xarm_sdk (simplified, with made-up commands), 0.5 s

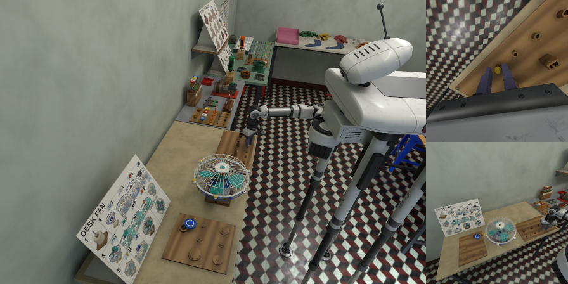R 493 -355 32, 1 0 -100, 67 75 0, 23. Base. Camera 732 970 1044, -1 -79 -61, -100 -2 5
arm.set_servo_cartesian([492.6, -354.7, 32.2, 179.8, 0.5, 138.2])
arm.set_gripper_position(175)
base.move(0.0, 0.0, 0.0)

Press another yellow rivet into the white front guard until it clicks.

arm.set_servo_cartesian([492.5, -354.7, 32.3, 179.8, 0.5, 138.2])
arm.set_gripper_position(0)
